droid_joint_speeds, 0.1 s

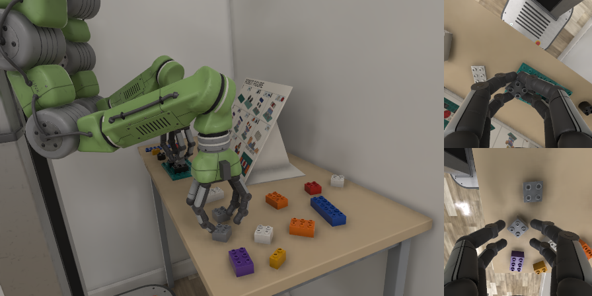R joints 30 -35 34 108 129 137 97, 286 -317 46, 0 0 -100, 100 2 0, 40, tips 19 -28 147, 18 28 147, -18 28 147, -18 -28 147. L joints -39 -16 12 121 111 159 91, 289 29 72, 0 -1 -100, -52 86 -1, 0, tips 20 6 145, 18 -8 146, -18 -13 145, -18 13 145. Torso joints 723. Base. Camera 113 -812 363, 34 89 -31, 92 -38 -8

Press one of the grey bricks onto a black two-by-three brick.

[0.00, 0.00, 0.00, 0.00, 0.00, 0.00, 0.00, 0.69, 0.000, 0.000, 0.000, 0.000, 0.000, 0.000, 0.000, 0.000, 0.000, 0.000, 0.000, 0.000, 0.90, -0.36, 0.17, 0.22, -0.07, 0.08, -0.42, 1.00, 0.000, 0.000, 0.000, 0.000, 0.000, 0.000, 0.000, 0.000, 0.000, 0.000, 0.000, 0.000, 0.000, 0.000, 0.000, 0.00]
